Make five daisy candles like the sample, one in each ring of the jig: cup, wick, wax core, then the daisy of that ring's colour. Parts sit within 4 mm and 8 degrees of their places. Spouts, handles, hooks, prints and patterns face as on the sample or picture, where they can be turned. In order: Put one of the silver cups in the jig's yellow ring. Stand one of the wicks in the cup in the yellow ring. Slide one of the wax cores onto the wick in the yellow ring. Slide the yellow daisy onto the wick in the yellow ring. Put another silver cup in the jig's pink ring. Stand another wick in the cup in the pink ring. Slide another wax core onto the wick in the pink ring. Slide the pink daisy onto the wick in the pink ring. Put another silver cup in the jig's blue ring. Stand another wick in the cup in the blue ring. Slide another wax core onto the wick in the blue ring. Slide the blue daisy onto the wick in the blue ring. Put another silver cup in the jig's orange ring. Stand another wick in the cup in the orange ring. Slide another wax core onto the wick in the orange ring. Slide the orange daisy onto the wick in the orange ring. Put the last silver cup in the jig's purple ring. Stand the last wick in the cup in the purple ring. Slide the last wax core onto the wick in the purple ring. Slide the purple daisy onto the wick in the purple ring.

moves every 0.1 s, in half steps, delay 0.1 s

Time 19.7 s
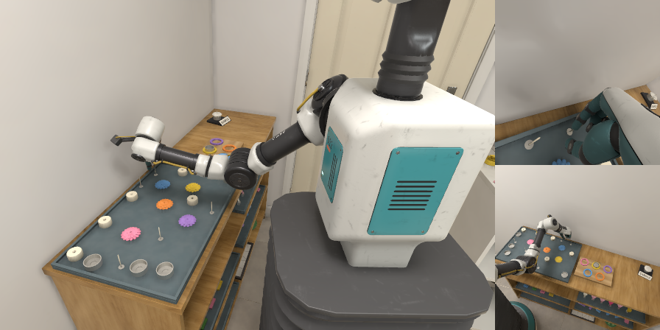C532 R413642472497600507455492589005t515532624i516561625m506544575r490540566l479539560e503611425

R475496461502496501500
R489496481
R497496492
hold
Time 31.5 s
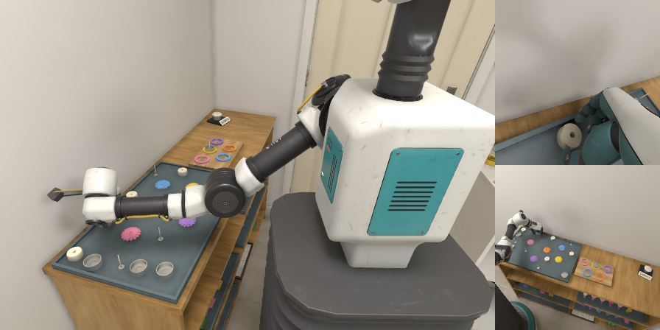C532 R397654414492600500457497590027t515518625i515575626m506544574r491540566l479539559e493605389

R504500497
hold
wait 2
Rt500507500i500493500
hold
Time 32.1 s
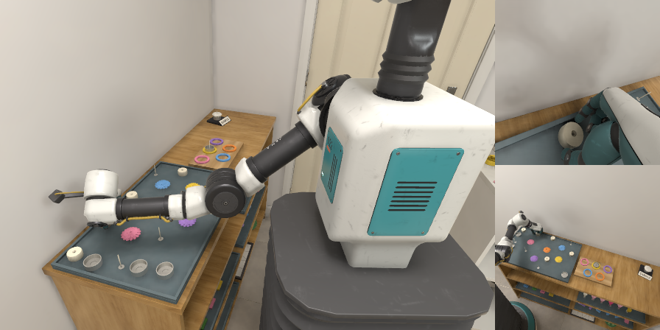C532 R397655414492600500457497590026t515518625i515575626m506544574r491540566l479539559e493606389

Ri500493500
Rt501502499i501496499
Rt500506499i501492498m500500499r500500498l500500499
Rm500500497r500500497l500500497
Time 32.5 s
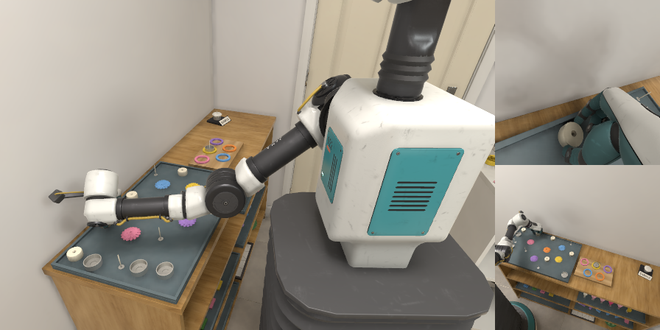C532 R397655414492600500457497590020t515521625i515570626m506544574r491540566l479539559e493606389

Rt500507499
Rm500500497r500500497
Rm500500497r500500497l501501498
hold
Rm500500497r499501498l500501498
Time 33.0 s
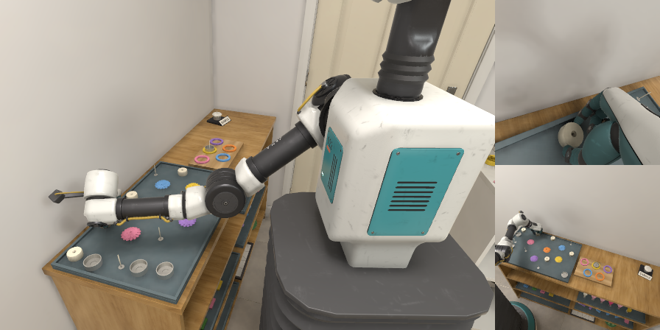C532 R397655414492600500457497590020t515522625i515569625m507544570r491540562l479540556e493606389

hold
R503488499
R504472502m500500499r500501499
R513456518
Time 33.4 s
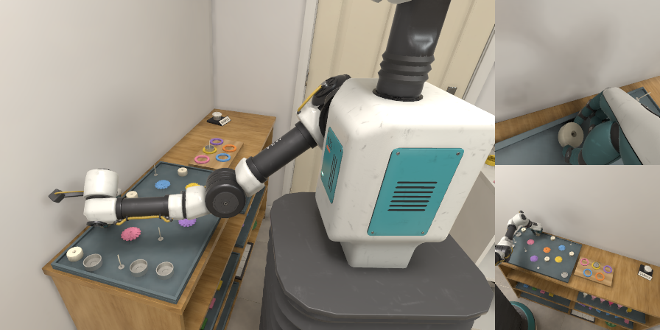C532 R398654414492600500457497590020t515522625i515569625m507544567r490541560l478541554e493606389

R528446546500502500500
R542446573500506500500
R548448587500508500500
R552460593500508500500
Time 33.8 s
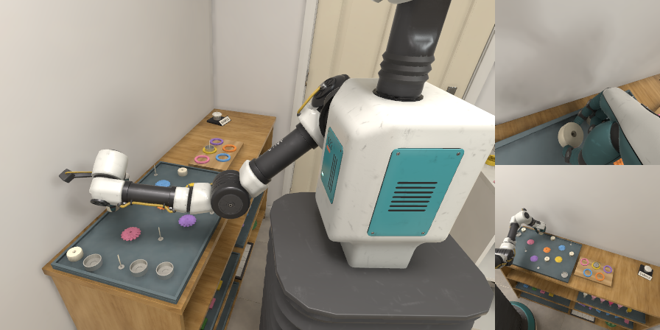C532 R403644425492600500459497591020t515522625i515569625m507544566r490541559l478541554e496610393

R555474595501508498500
R557486596501508498500
R556490598500508500500
R557492600500506500500
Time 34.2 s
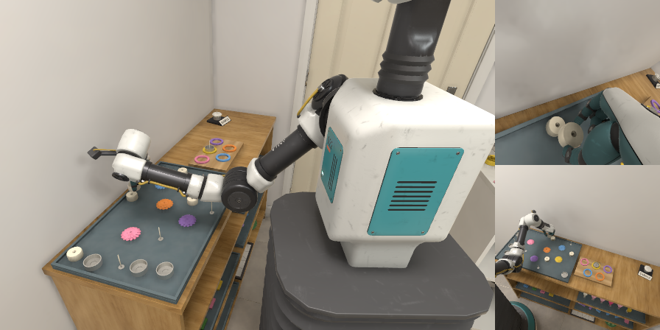C532 R414640445492600500464497593020t515522625i515569625m507544566r490541559l478541554e502615405

R556492598501506498500
R558492599501508498500
R558492599500508500500
R556492598500508500500
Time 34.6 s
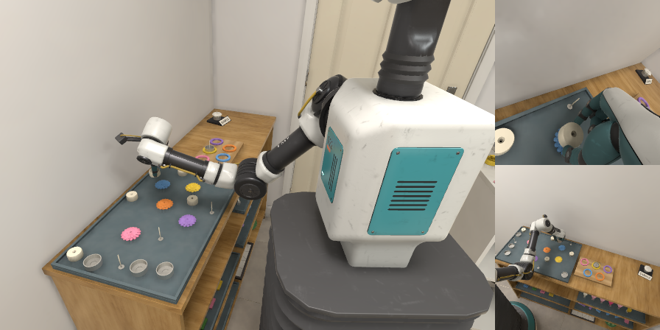C532 R425639465493600500469498595020t515522625i515569625m507544566r490541559l478541554e510618422

R556492598500508500500
R556492598500508500500
R556492598500508500500
R557490600501508498500
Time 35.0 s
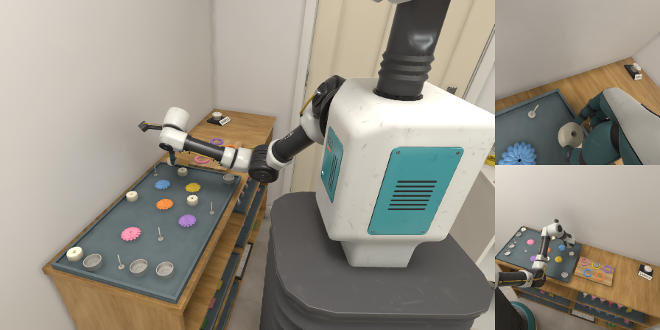C532 R436639486493600500474498597020t515522625i515569625m507544566r490541559l478541554e520615440

R556490598500508500500
R556492598500508500500
R558492599500508500500
R556492598500508500500
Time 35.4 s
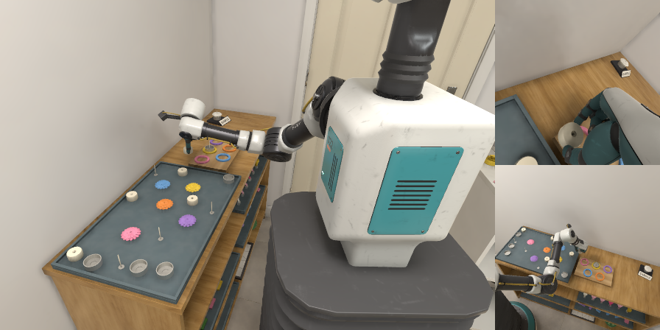C532 R447638507493600500479498598020t515522625i515569625m507544566r490541559l478541554e531607457

R556492598500508500500
R554492597502508501500
R554494592502508501500
R545498576
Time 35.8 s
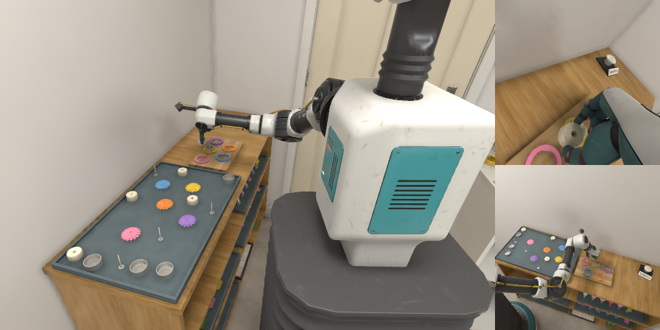C532 R457637527493600500485498599020t515522625i515569625m507544566r490541559l478541554e540596469

R530506551501504498500
R517508524
hold
hold
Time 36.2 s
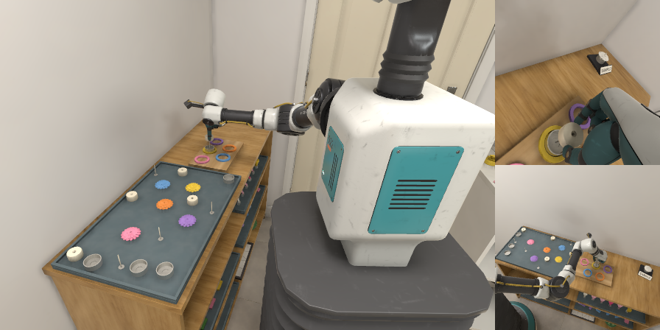C532 R463639537494600501487499599020t515522625i515569625m507544566r490541559l478541554e541591472

hold
hold
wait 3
R500498496
R500500496
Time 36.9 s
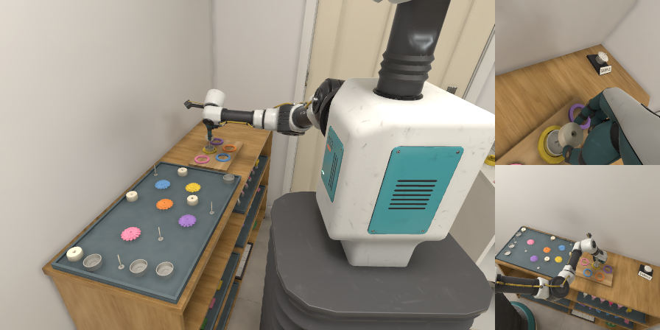C532 R463639537494600501487498599020t515522625i515569625m507544566r490541559l478541554e542591472

R502506496
R501514498499500502500
R502524496
R500530496
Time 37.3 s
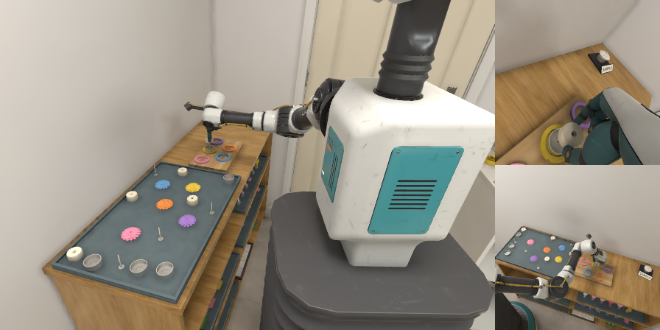C532 R463642537493600501487499599020t515522625i515569625m507544566r490541559l478541554e541593471

R502534496
R502532496
R502526496
R502516496t501505499i501496499
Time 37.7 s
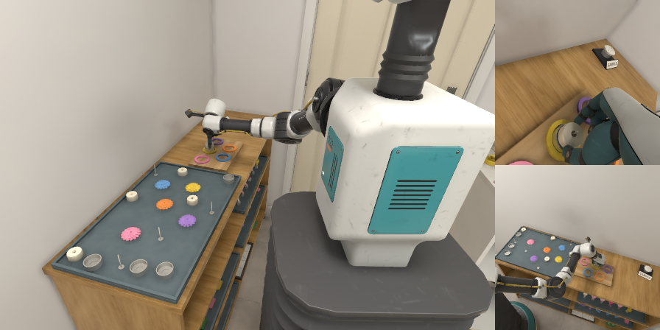C532 R463648536493600500487499599020t515522625i515569625m507544566r490541559l478541554e539597468

R502506496t500502500i500499500
Rt500499500i500501500
Rt500496500i500503500
Rt500495500i500504500
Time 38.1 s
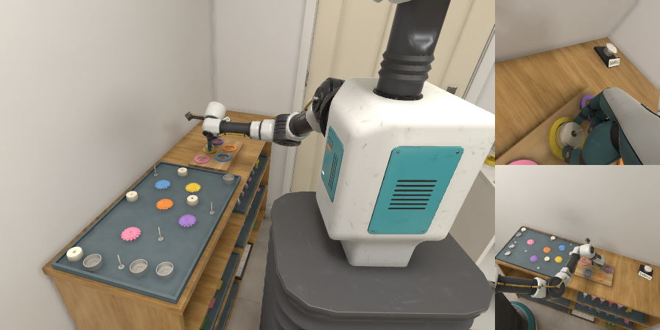C532 R462651536493600501487499599022t515521625i515571626m507544566r490541559l478541554e539598467

Ri500504500
Rt500499500i500503500m500500504r500500502l500500502
Rm500500506r500499505
Rm500500506
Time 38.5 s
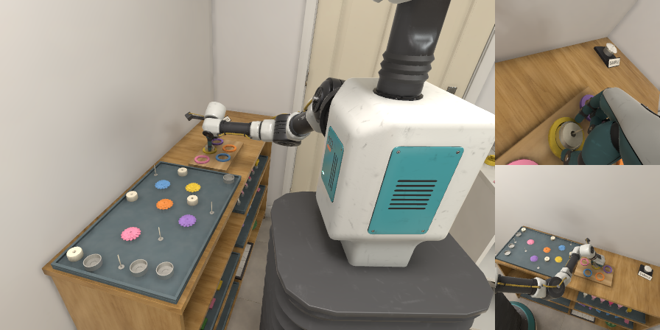C532 R463651536493600500487499599027t515517625i515575626m507544568r490541561l478541555e539598467

R501496498m500500504r500499503l500500502
Rr500500502
Rr500500502l500500502
hold
Rm500500501
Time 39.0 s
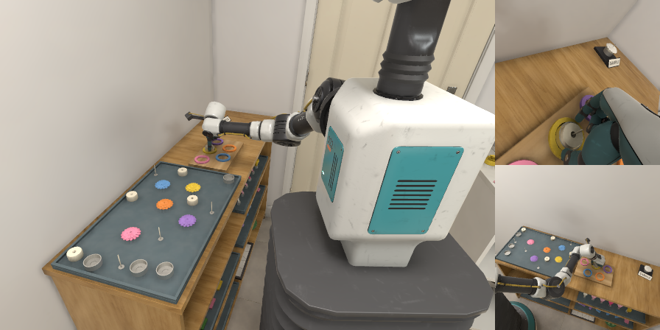C532 R462651536493600501487499599027t515517625i515576625m507544574r490540566l478540558e538598467

R502488496l501499501
R502474496
R501454489t500490500i500510500
R497436474l500499501
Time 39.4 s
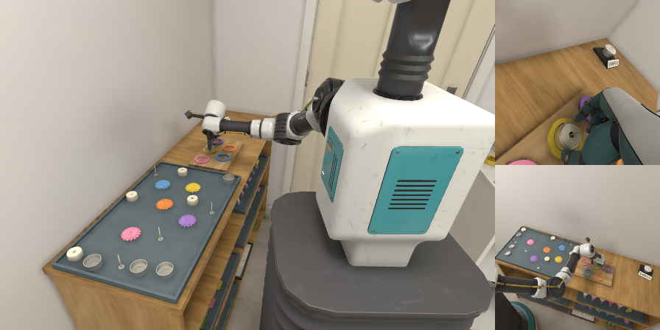C532 R462648536493600501487499599027t515517625i515576626m507544574r490540566l479540559e539598468

R496442446
R492466418499500497500
R491490397
R490500392499500497500
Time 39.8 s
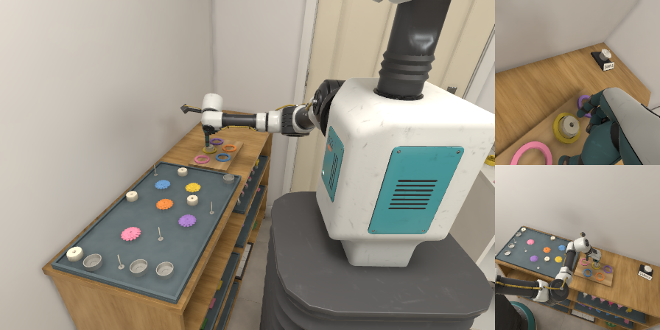C532 R461640524494600501487498599042t515508625i515586625m507544574r490540566l478539560e545592472

R490504394499500497500
R490504392500500496500
R489504394
R489504394499500497500
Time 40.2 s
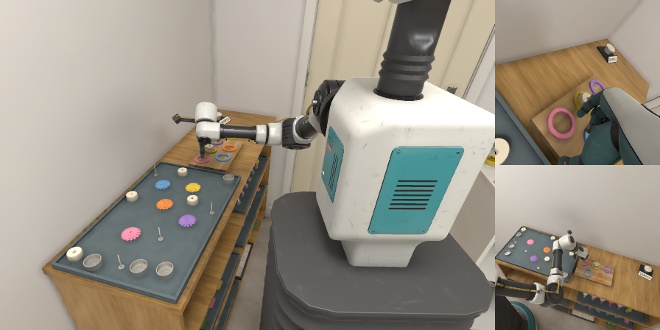C532 R459641502496600501487498599042t515507625i515586625m507544574r490540566l478539560e546601466

R489504394499500497500
R489504394500500496500
R489504398
R488502400499500497500
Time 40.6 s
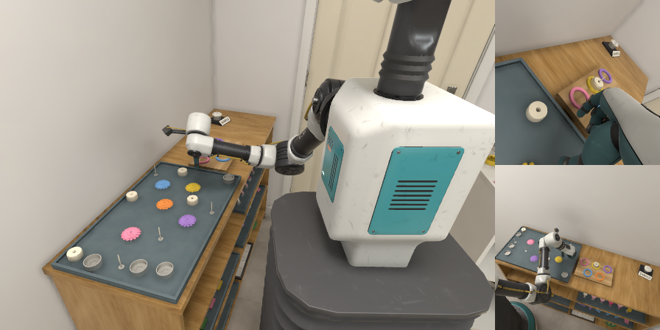C532 R457642481498600501487498599042t515507625i515586625m507544574r490540566l478539560e540616451

R491502415499500497500
R495502439
R498500468
R500498487
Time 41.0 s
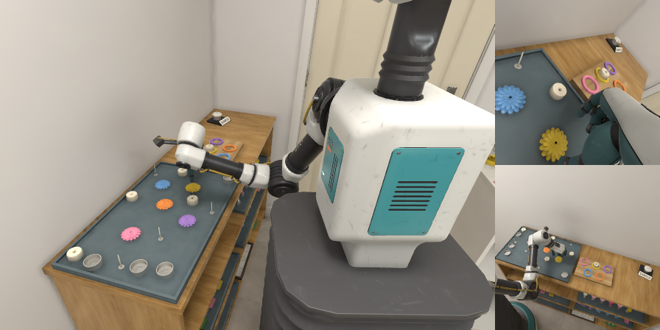C532 R456643466499600501488499599042t515507625i515586625m507544574r490540566l478539560e534625434

hold
hold
hold
hold
R501522498
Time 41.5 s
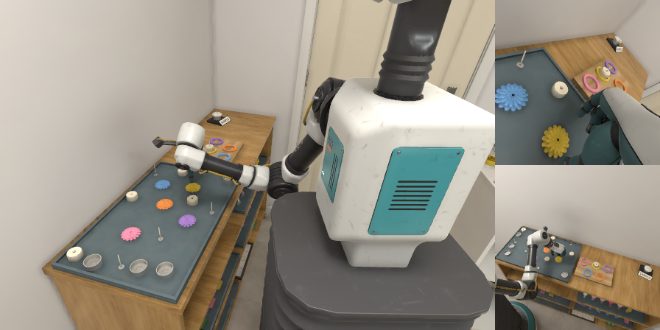C532 R456643465499600501487499599042t515507625i515586625m507544574r490540566l478539560e534625432

R501546498
R503560499
R503554499
R501540498
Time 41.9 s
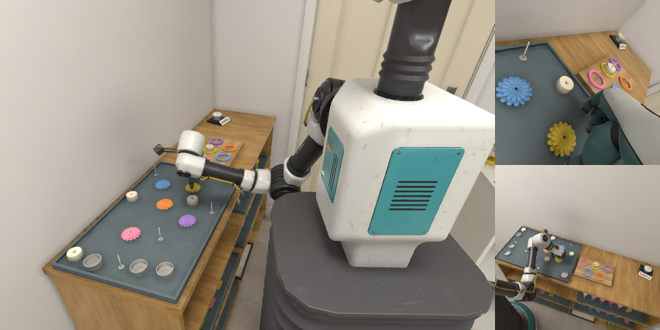C532 R456651466500600501487499599042t515507625i515586625m507544574r490540566l478539560e536627430

R501524498
R501508498
hold
hold
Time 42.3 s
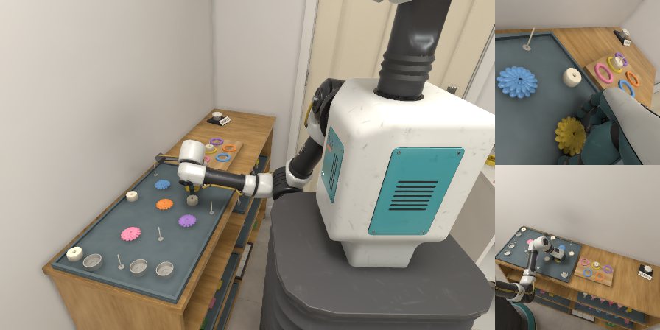C532 R456657466499600501487499599042t515507625i515586625m507544574r490540566l478539560e537628429

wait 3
R500498500
Rt500501500
hold
hold
Rt500505500i500495500
Rt500504500
Rt500504500
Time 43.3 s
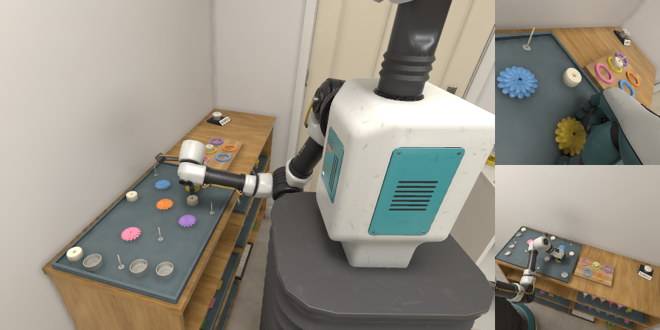C532 R456657466499600501487499599040t515508624i515583626m507544574r490540566l478539560e537628429

Rt500504500i500495500
Ri500495500
Rt500504500i500495500
Rt500503500i500497500m500500499
Rt501506500i501495500m500500497r500500497l501501498
hold
Rt500507499i501494499m500500497r500500497l501500497
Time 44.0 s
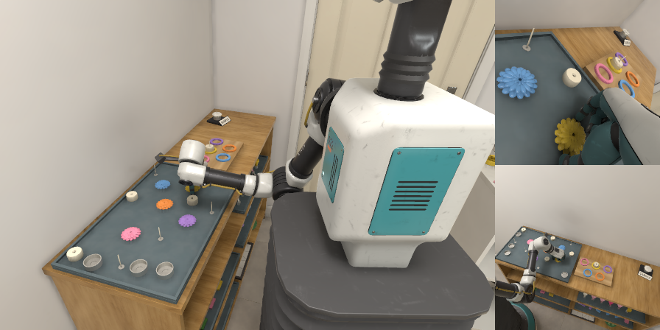C532 R456657466499600501487499599036t515510625i515579626m507544573r490540566l479539559e537628429

Rm500500497r500500497l500500498
hold
Rt500507500m500500497r500500497l500500498
R501496498
R501482503
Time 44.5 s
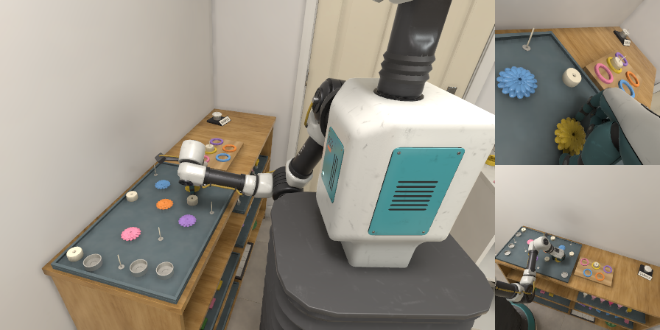C532 R456657466499600501487499599035t515511624i515579625m507544568r490540561l479539555e537628429

R501464512500498500500i500494500m500500498r500501499l500501499
R504448540500496500500
R508444569500492500500
R511446593500490500500
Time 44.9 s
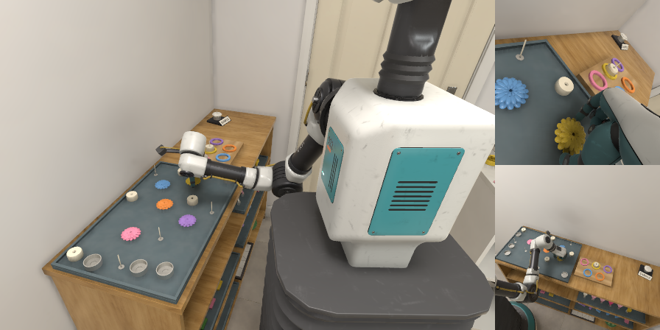C532 R456652469499600501486499599035t515511624i515579626m507544566r490541560l478540554e537625434

R512450605500488500500
R514462610500488500500
R513476612502488501500
R512484614502490501500
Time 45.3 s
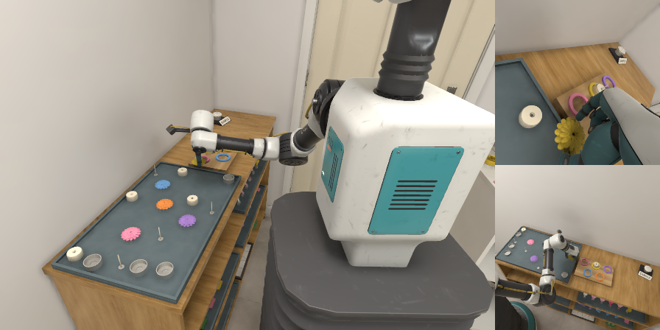C532 R458642493500600500477499597035t515511624i515579626m507544566r490541559l478540554e543611457

R511486611500490500500
R512486614500488500500
R512486614502488501500
R512488609502488501500
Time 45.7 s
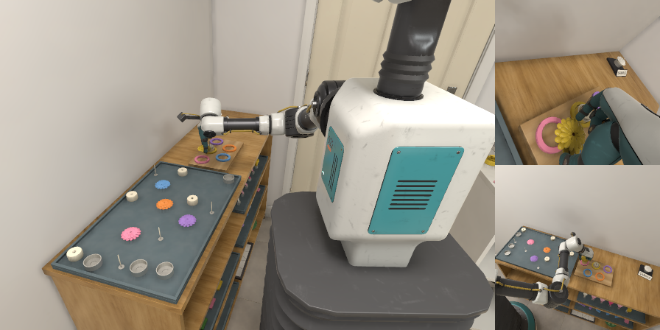C532 R460640517500600500470500595035t515511624i515579626m507544566r490541559l478540554e548593472

R512492600502490501500
R510502574502492501500
R507508544
R504508515
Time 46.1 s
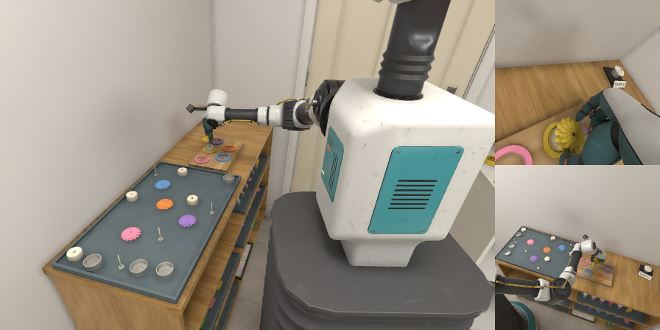C532 R462640535499600500464499593035t515511624i515579626m507544566r490541559l478540554e545588474

hold
R502498496
hold
hold
R502498496
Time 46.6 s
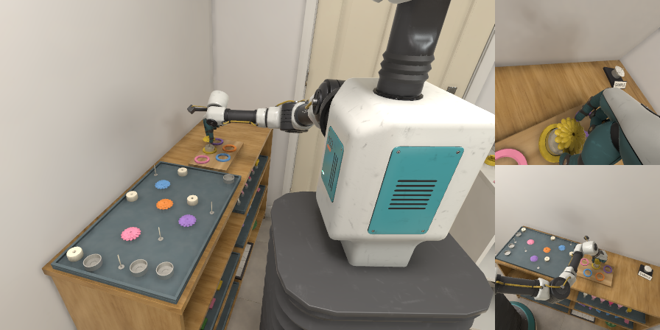C532 R462641537499600501463499593035t515511624i515579626m507544566r490541559l478540554e544590473

R502500496
R502508496500498500500
R502514496
R502522496
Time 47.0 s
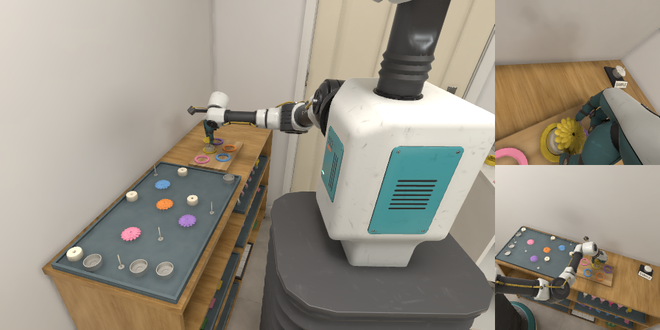C532 R462643537500600501463499593035t515511624i515579626m507544566r490541559l478540554e544590473

R501524498
R501522498
R502514496t500505500i501495500
R502506496t500502500i500498500
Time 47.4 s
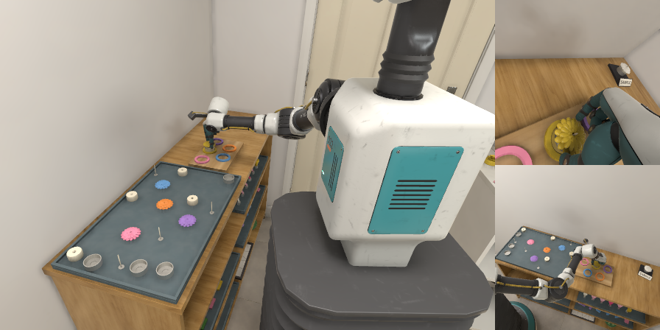C532 R462648537499600501463499593035t515511624i515579626m507544566r490541559l478540554e542594471

Rt500499500i500501500
Rt500497500i500503500
Rt500495500i500505500
Rt500491500i500510500m500500504r500500502l500500502
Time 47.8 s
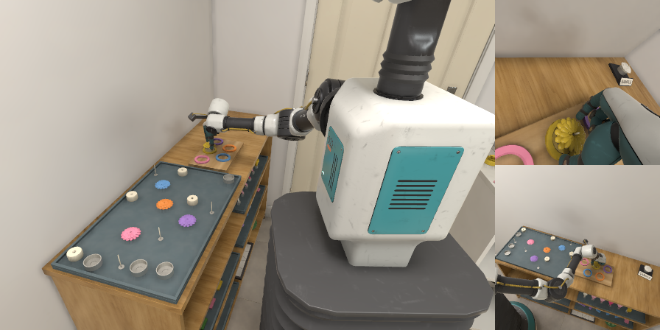C532 R462649537499600501463499593038t515509624i515581626m507544566r490541559l478540554e542595470

Rt500495500i500508500m500500506r500499504l500499504
Rt500498500i500504500m500500506r500499504
Rt500501500m500500504r500500504l501499503
Rr500500502l500500502
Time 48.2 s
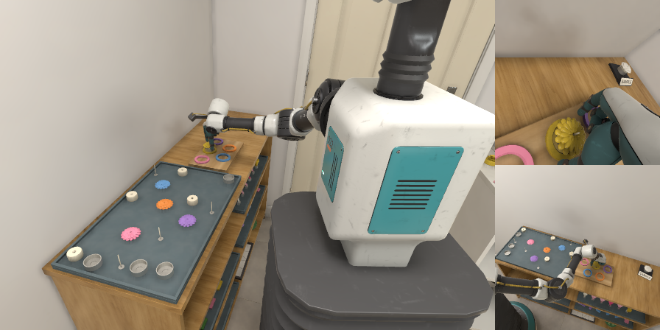C532 R462649537499600501463499593048t515503624i515590626m507544572r490540563l478539558e542595470

Rm500500502r500500502
Rl500500501
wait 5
R502494496
hold
hold
hold
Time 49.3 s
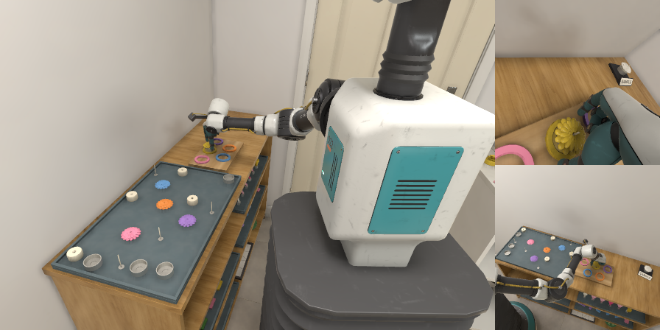C532 R462649536499600501463499593047t515504624i515589626m507544574r490540566l479539560e542595470

R502480496
R499464488500496500500t500505500i500496500
R489460463500484500500t500510500i500490500
R481470432500472500500t500506500i500496500
R476482410500464500500t501507500i501494500m500500499r500500499l500500499
